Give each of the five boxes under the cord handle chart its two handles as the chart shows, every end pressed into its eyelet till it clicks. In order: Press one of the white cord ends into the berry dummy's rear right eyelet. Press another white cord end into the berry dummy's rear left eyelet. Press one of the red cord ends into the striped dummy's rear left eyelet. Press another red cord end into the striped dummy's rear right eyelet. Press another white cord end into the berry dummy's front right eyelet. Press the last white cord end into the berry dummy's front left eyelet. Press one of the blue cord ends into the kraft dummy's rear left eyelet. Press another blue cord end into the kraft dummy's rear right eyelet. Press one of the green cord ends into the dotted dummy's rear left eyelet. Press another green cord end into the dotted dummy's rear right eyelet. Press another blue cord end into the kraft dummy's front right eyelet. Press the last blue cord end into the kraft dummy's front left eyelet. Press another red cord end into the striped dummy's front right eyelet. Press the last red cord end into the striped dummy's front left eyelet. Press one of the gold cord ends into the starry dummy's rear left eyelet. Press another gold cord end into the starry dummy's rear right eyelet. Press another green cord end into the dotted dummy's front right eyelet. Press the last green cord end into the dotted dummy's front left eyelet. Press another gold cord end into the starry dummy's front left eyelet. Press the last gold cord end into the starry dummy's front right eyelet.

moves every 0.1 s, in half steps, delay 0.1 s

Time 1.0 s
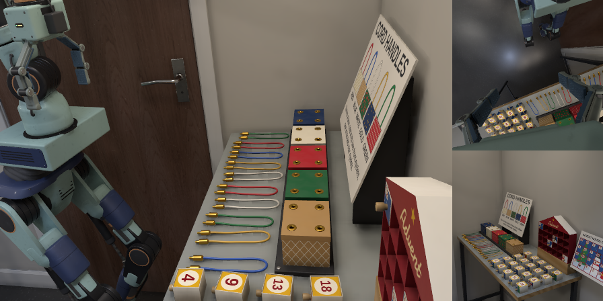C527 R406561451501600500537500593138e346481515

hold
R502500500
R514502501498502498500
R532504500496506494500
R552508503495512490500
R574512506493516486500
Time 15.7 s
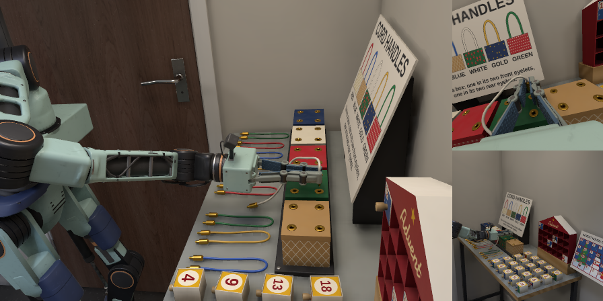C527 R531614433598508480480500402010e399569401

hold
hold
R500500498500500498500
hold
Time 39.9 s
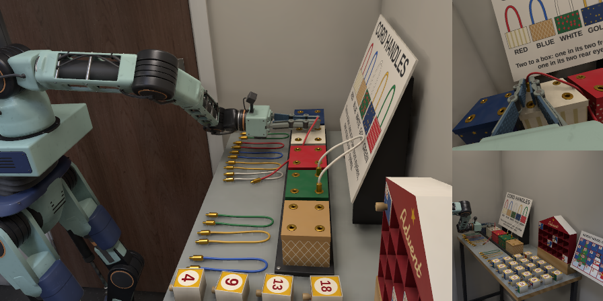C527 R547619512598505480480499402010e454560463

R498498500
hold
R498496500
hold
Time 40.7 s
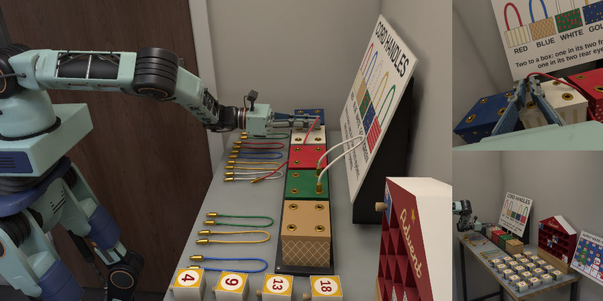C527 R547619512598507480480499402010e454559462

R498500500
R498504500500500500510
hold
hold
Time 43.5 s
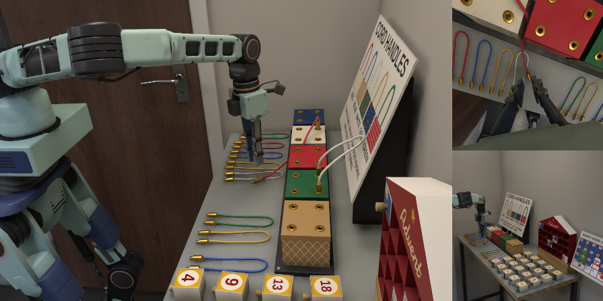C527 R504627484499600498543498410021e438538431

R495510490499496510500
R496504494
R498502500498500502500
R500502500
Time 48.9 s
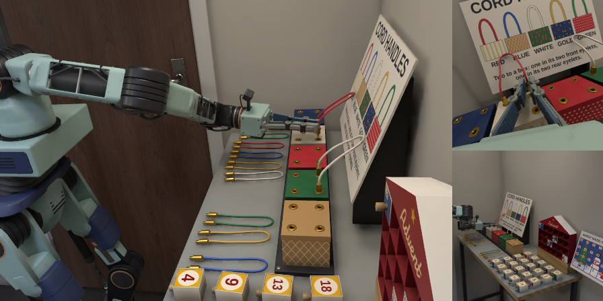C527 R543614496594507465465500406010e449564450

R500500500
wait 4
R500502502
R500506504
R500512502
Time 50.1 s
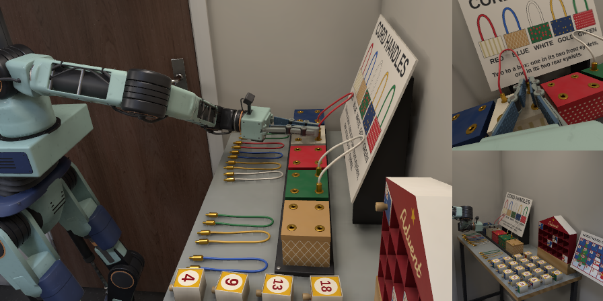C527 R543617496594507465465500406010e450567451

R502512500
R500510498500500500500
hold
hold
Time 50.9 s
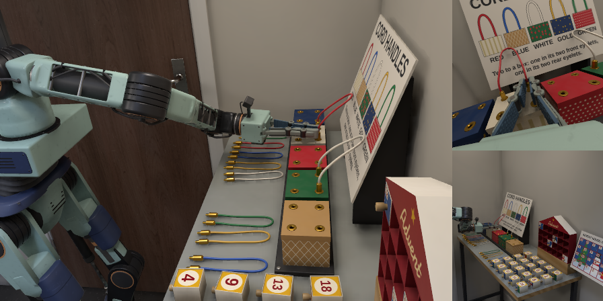C527 R543618496594504465465500406010e450568452

R502526498
hold
hold
R502516498
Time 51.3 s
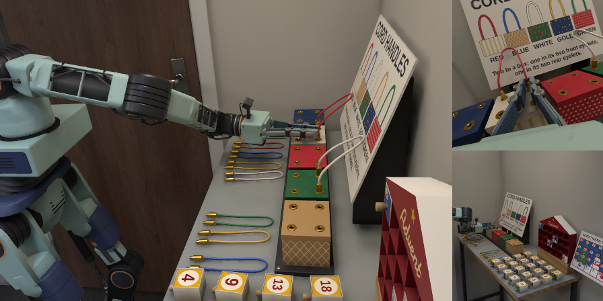C527 R543619496594504465465500406010e450569453

R502508500
R502502498
R502498498
R502496498
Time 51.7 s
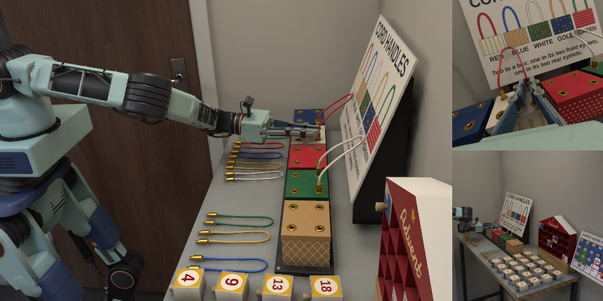C527 R543619496594507466465500406010e450567452

hold
hold
R502500500
R502502500500500500510
R502504498
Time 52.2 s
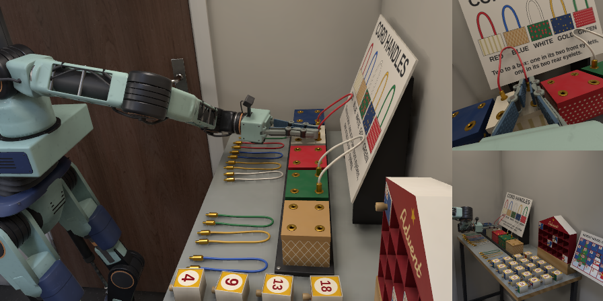C527 R543619496594507466465500406011e450567451

hold
hold
R498500502
hold
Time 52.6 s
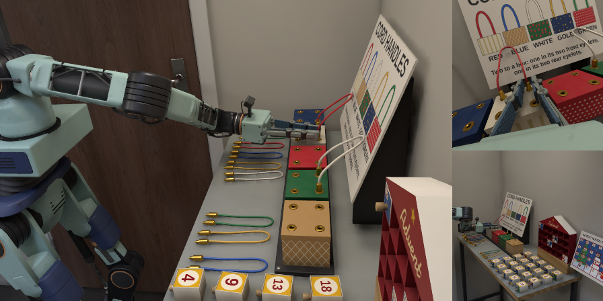C527 R543619496594507466465500406020e449567451

hold
hold
R482496505500500502500
R465492512502498508500
R451486517509492522500
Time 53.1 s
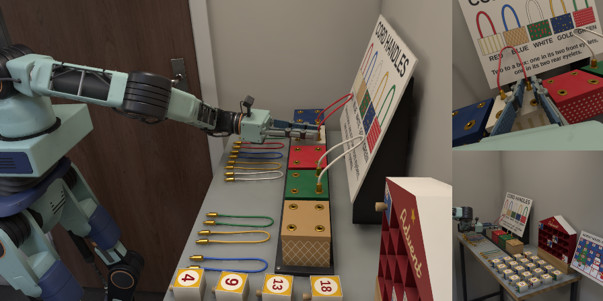C527 R541619497594509466466500406021e449566450

R443482517514486535500
R437482515516482541500
R433484514518480545500
R432490506519480547500
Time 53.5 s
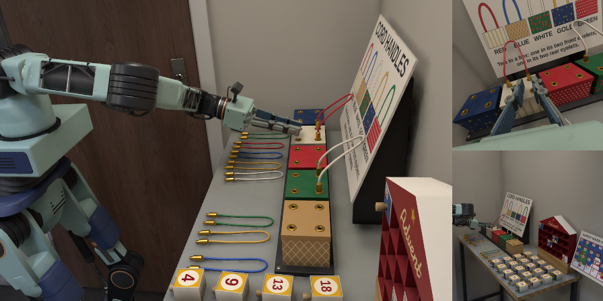C527 R528615501591536478476502403020e443554436

R430496494519482549500
R429504484519486551500
R431508476517488551500
R434512474513490551500e449458455
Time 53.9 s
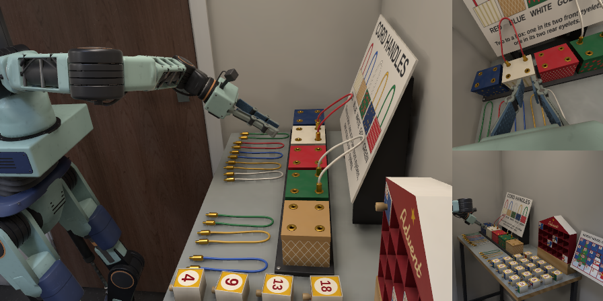C527 R513615499573568495485509402020e431542421

R434516474509492554500e462466470
R437522475505494556500e479472487
R439526475503496556500e494482500
R441530477499496556500e511498511
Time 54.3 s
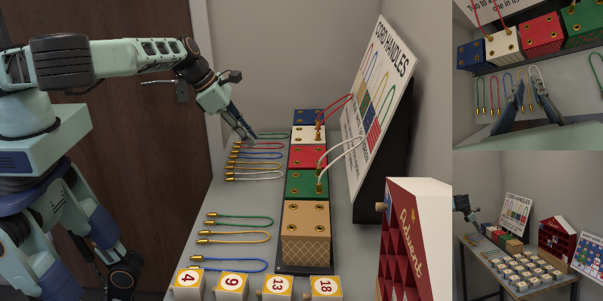C527 R499619493542591503486509401020e425537417

R445534479495494556500e523510519
R453536485495494548500e529516524
R465532488496496538500e525518521
R475522491498496528500e521520517
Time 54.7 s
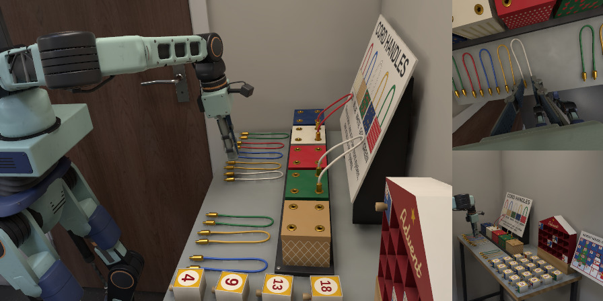C527 R488626489507600501488502401020e430539421

R484516495499498518500e515512513
R490510497499498510500e508506508
R496504496498500506500
hold
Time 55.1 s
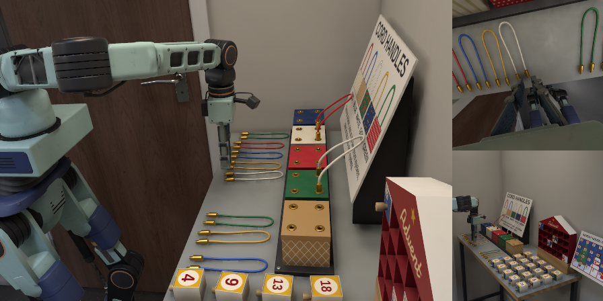C527 R485629488494600500489500401020e432541423

R500502500
hold
hold
hold
R508510500500498500500
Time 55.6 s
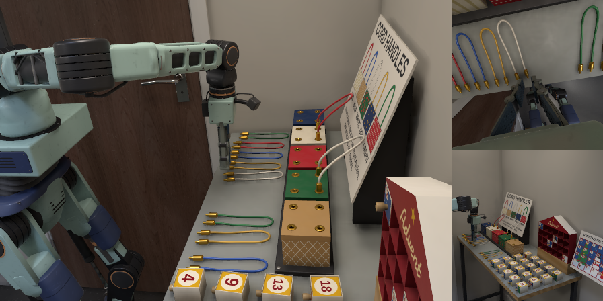C527 R485629488493600500489500401020e432541423

R516522497502494500500
R520534497502492500500
R520540497500492500500
R514538499
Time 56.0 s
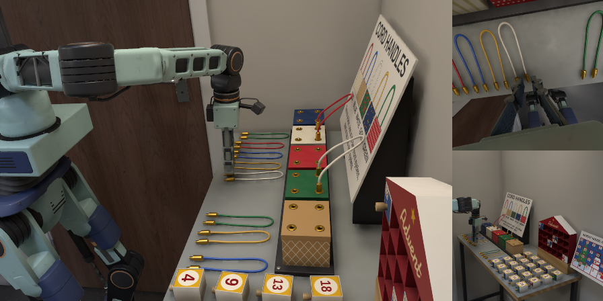C527 R488634487493600501493500400021e434545425

R506534500500498500500
R500526500e500520498
R500516500
R500506500
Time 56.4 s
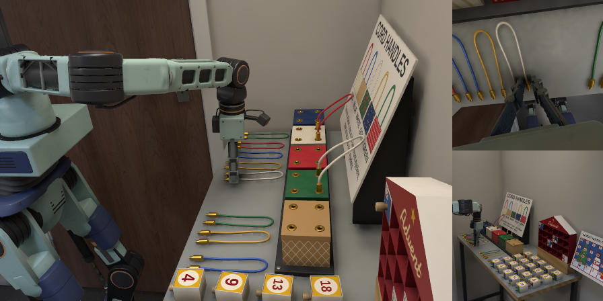C527 R489641487493600501495500400020e435549425

R500504500
hold
R500504500500500500480
hold
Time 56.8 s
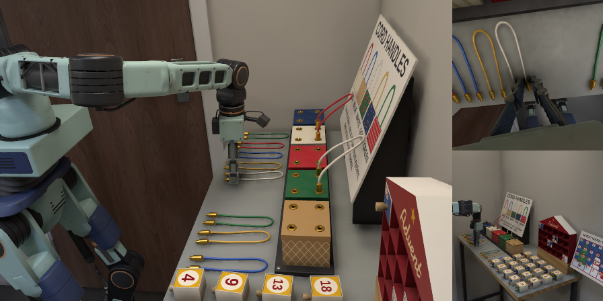C527 R489641487493600500495500400020e435549425

hold
hold
hold
hold
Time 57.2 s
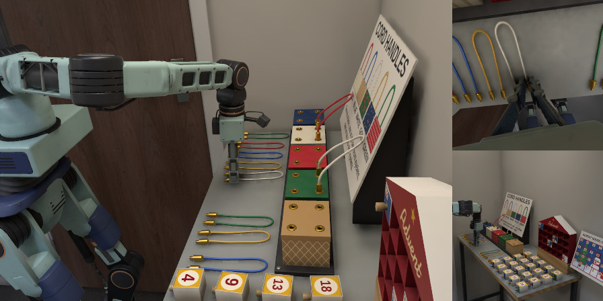C527 R489641487493600500495500400010e435549426

hold
hold
R502484498500500496500
R504462494497500490500
R503434490493502474500
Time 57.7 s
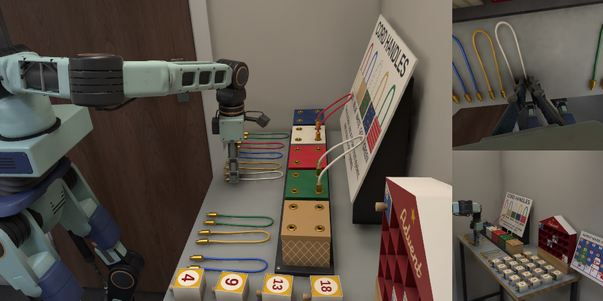C527 R489639487495600500495500400010e434546424

R503418488488504461500e460428472
R505408480485506453500e455424474
R506410470485508451500e449424477
R507418452485510449500e440432473
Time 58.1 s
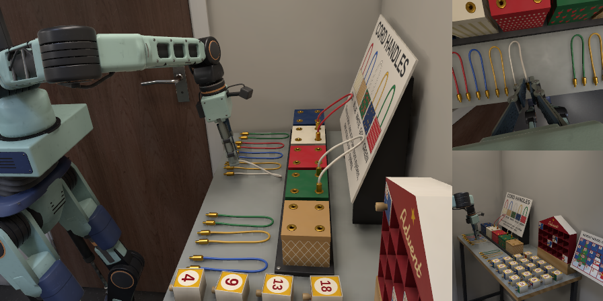C527 R491621483526596490490492401010e424529419

R508432433485510451500e436452467
R509450417487510449500e427478456
R511470405491508446500e419504448
R519480401495506444500e413532439
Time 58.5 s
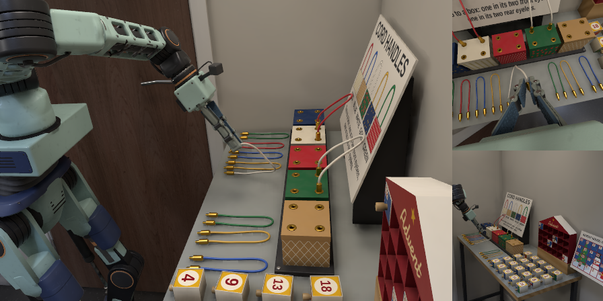C527 R492608468558578478480488403010e408524409

R529484402497502446500e415560441
R549490413497498446500
R566494422497496444500
R580498433495496444500
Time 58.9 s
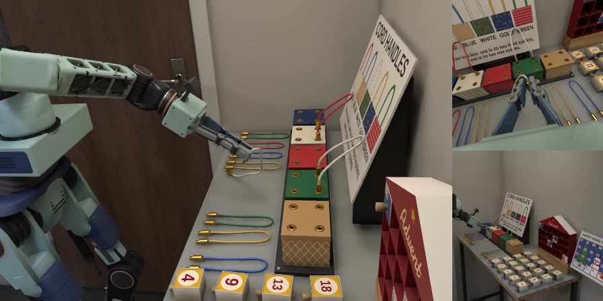C527 R500605448584549477476495403010e392540398

R587504445495494444500
R572522460493494452500
R547536473494496464500
R525540487495498478500
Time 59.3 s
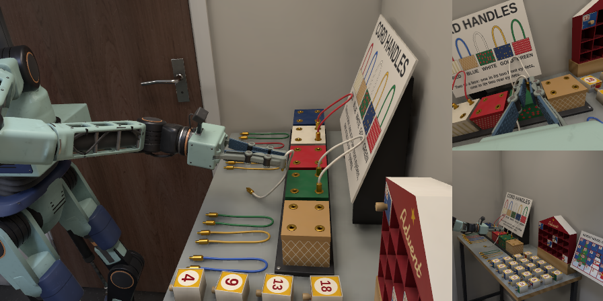C527 R516607437597514479479500402010e388568397

R510536495
R504526498
R502514498500500500500
hold
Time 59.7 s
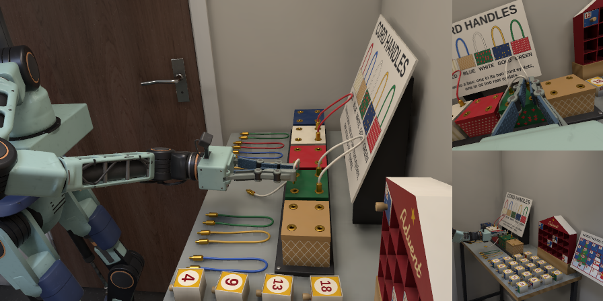C527 R518614436598507480480500402010e388574398

hold
hold
hold
hold
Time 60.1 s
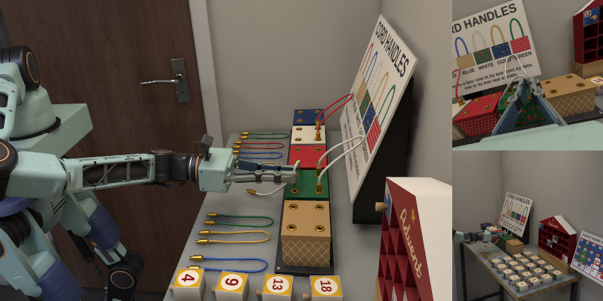C527 R518614436598507480480500402010e388574398

hold
hold
hold
hold
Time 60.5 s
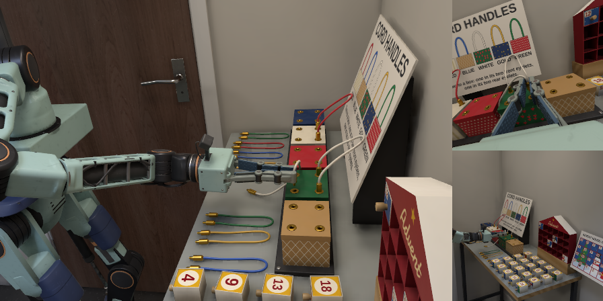C527 R518614436598507480480500402010e388574398

hold
hold
R500504502
R500508502
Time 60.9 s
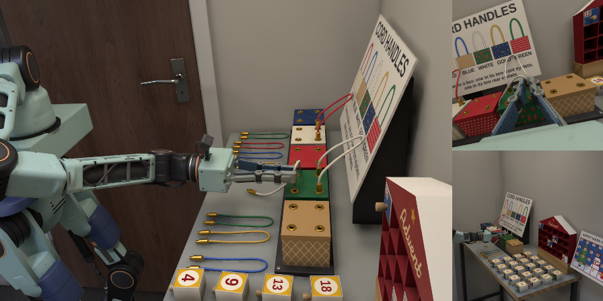C527 R518614436598507480480500402010e388574398

R500514500
R498518500
R500520500
R500518500
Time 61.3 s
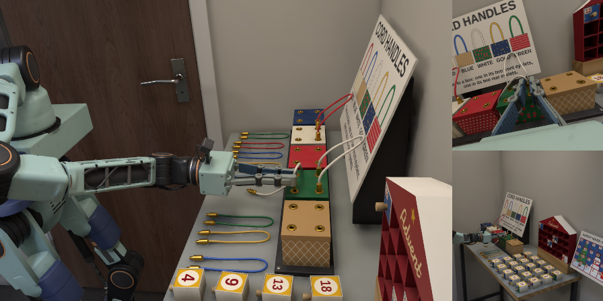C527 R518617436598507480480500402010e388577399

R500516500
R500516500
R500516500
R500520500
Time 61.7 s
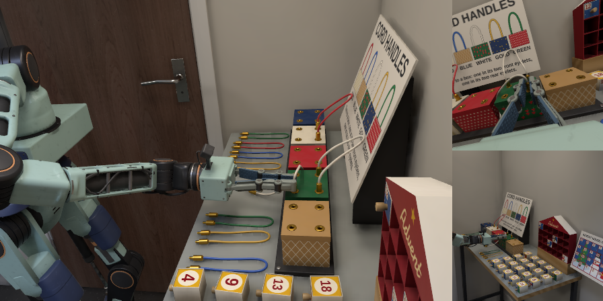C527 R518620436598506480480500402010e388579400

hold
R500520500
hold
hold
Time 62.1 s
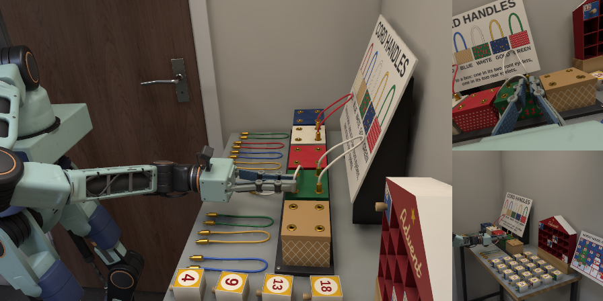C527 R518620436598505480480499402010e388580400

R500512500
R500506500
R500500500
R500498500
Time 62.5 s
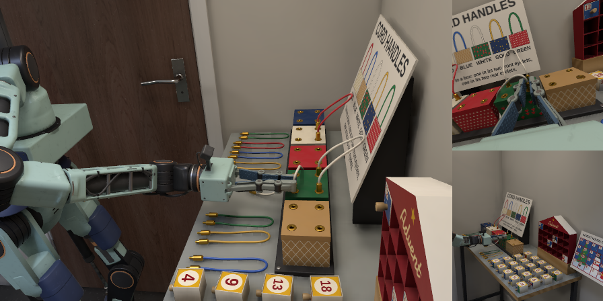C527 R518620436598506480480499402010e388579399

R500496500
hold
hold
R500500500
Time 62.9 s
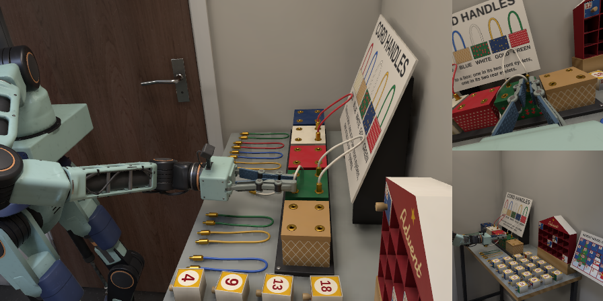C527 R518620436598507480480499402010e388578399

R500504500500500500510
hold
hold
hold
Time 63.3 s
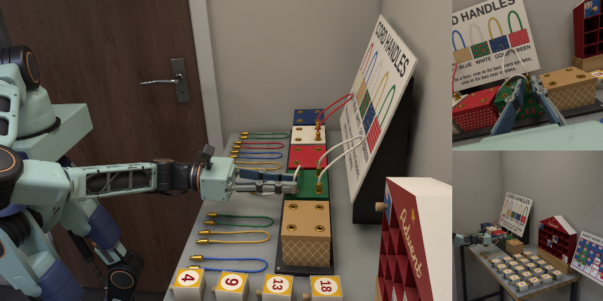C527 R518620436598507480480499402021e388579399

hold
hold
R484494503502500502500
R468486508502502508500
R461482516507504524500
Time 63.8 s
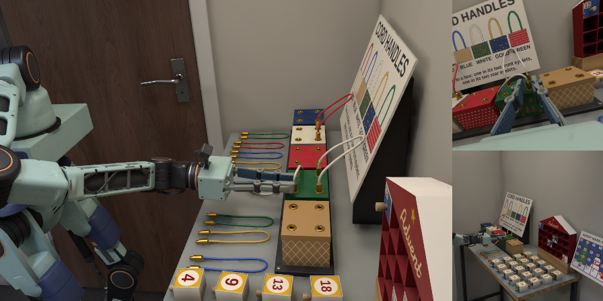C527 R515619437597510480479500402021e386576398

R463484524512504539500e517402487
R466490534517504547500e530380490
R470496542521504551500
R477502549523506553500
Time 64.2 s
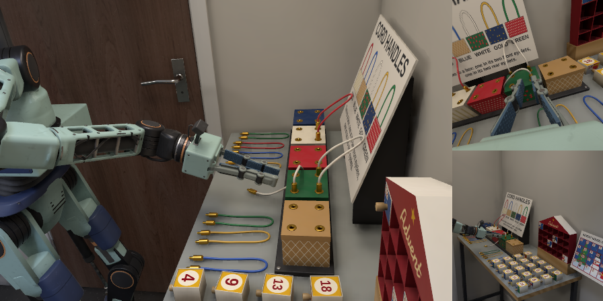C527 R507616443588542480475505403021e391554397

R481506551523508551500
R485508551525510549500
R487508547525514549500
R486512545523518549500e558450539
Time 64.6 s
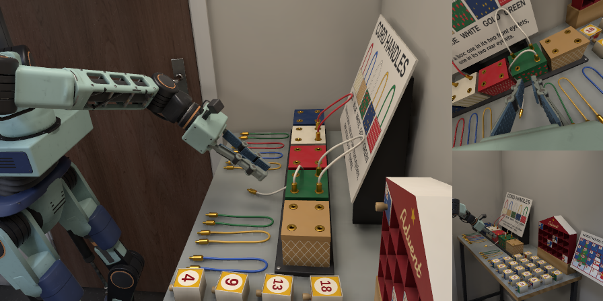C527 R504618454566574484465511407021e403535403

R488514545523518549500
R488520543521520549500
R488522541519520547500
R490526539519520549500e562526537
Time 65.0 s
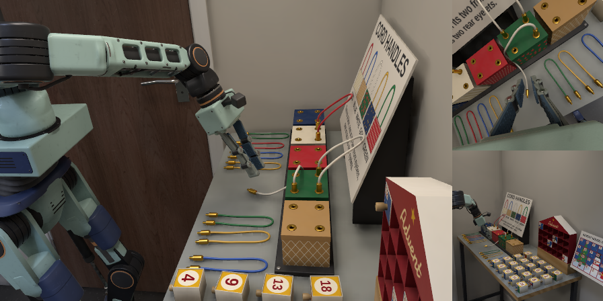C527 R501621463534593489448510415021e417531412

R492528534519518549500
R494528528516514541500
R493524522514512531500
R495516514511508521500
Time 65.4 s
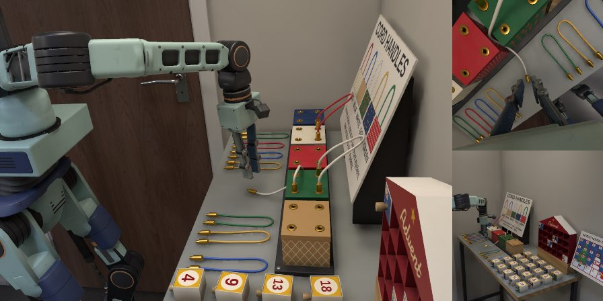C527 R500627469503600500436502423021e428539419

R496512508509506514500
R498508506504504508500
R500504502502502504500
hold
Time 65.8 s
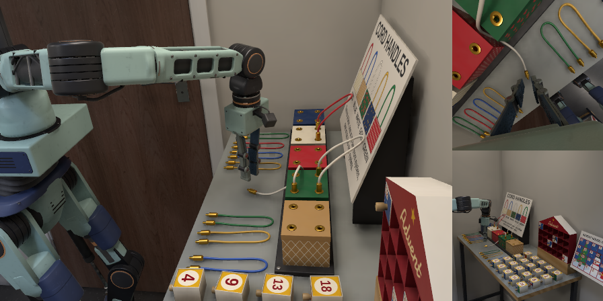C527 R500629471496600504434500425021e430542421

R500500500
hold
hold
R504512496
R510524493498500502500
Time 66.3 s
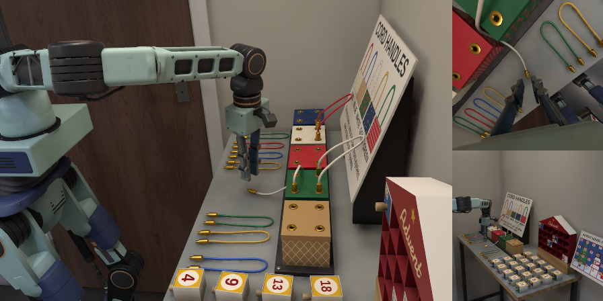C527 R500629471496600505434501425021e430542421

R512534491
R511540489500502500500e506530502
R508540492
R506536498
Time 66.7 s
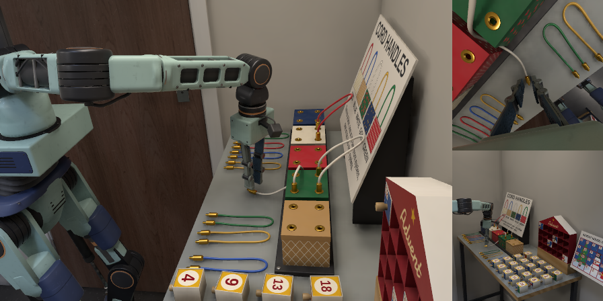C527 R502637469495600504433499426021e432548422

R502524502
R500514500
R498508498
hold
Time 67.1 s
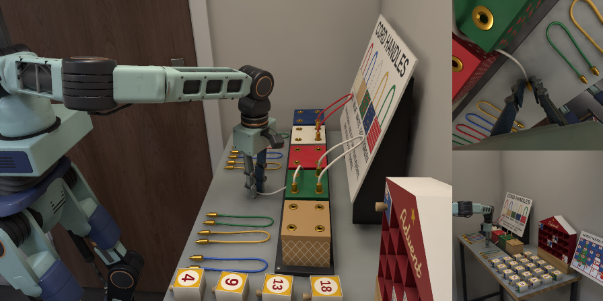C527 R502641469495600504433500426021e433549422

hold
R500504500500500502490
R500504500500500502490
R500506500500500500490
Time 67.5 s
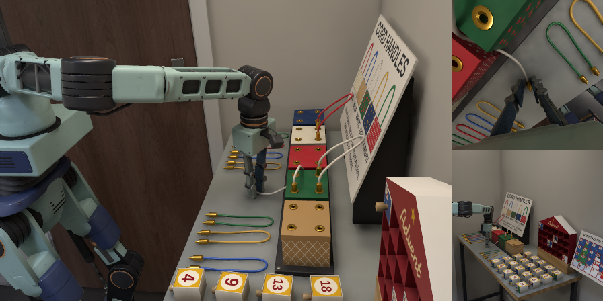C527 R502641469495600504433500426015e433549423

R498504498500500500488
hold
hold
hold
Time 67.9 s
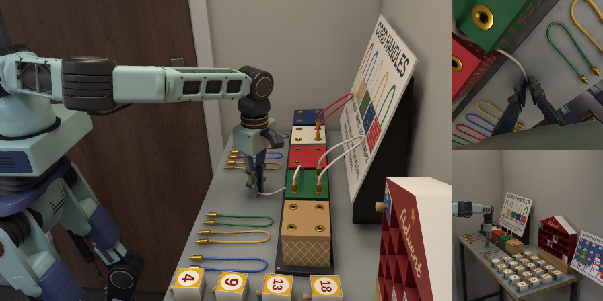C527 R502641469495600504433500426010e433549422

hold
R500486496498500498500
R500466494494496492500
R498442494485490481500
